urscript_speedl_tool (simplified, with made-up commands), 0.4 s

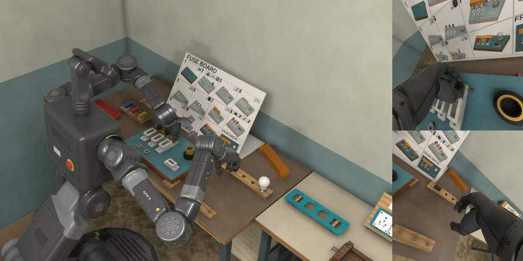R 118 1101 1158, 0 100 0, 74 0 67, 31, tips 15 24 124, 23 69 125, 6 70 125, -10 40 66, -22 39 60. L -82 1198 1482, 0 100 0, -16 0 -99, 18, tips 16 -30 124, 24 -62 125, 6 -64 125, -10 -40 64, -21 -39 57. Base. Camera 1272, 1 62 79, 100 -1 0

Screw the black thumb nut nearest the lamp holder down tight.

right: speedl(in_tool([0.001, -0.001, -0.001, 0.00, 0.00, 0.00]), a=5)
right: rq_move(173)
right: set_thumb([0.000, 0.000, 0.000])
right: set_index([0.000, 0.000, 0.000])
right: set_middle([0.000, 0.000, 0.000])
right: set_ring([0.000, 0.000, 0.000])
right: set_little([0.000, 0.000, 0.000])
left: speedl(in_tool([-0.003, -0.001, 0.001, 0.01, 0.00, 1.96]), a=5)
left: rq_move(248)
left: set_thumb([-0.001, -0.003, -0.001])
left: set_index([-0.001, 0.004, -0.002])
left: set_middle([0.000, 0.003, -0.001])
left: set_ring([0.000, 0.000, -0.009])
left: set_little([0.000, -0.003, -0.005])
set_base([0.000, 0.000, 0.000])
